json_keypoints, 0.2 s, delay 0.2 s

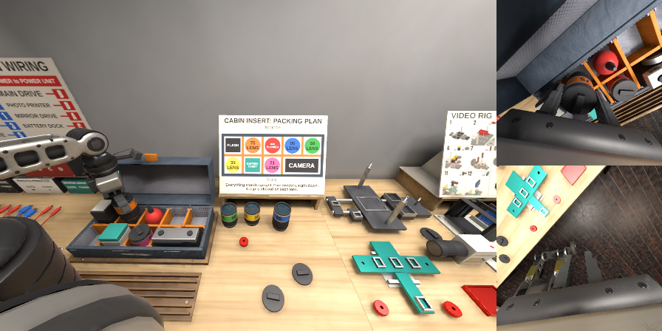R 330 -350 272, 0 0 -100, 0 -100 0, 22. L 223 568 118, 0 0 -100, -33 -94 0, 54. Base. Head 31 34. Camera 116 46 506, 70 43 -57, 52 -85 0
{"right": {"points": [330.5, -350.1, 391.9, 330.5, -329.1, 271.8, 330.3, -371.5, 271.9]}, "left": {"points": [222.9, 567.4, 237.8, 210.7, 532.5, 117.7, 235.3, 602.8, 117.9]}, "base": [0.0, 0.0, 0.000], "head": [0.548, 0.601]}

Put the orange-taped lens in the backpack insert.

{"right": {"points": [330.6, -350.4, 391.7, 330.6, -329.4, 271.6, 330.4, -371.7, 271.7]}, "left": {"points": [222.3, 567.2, 206.8, 211.5, 537.3, 86.7, 232.9, 598.1, 87.0]}, "head": [0.546, 0.601]}
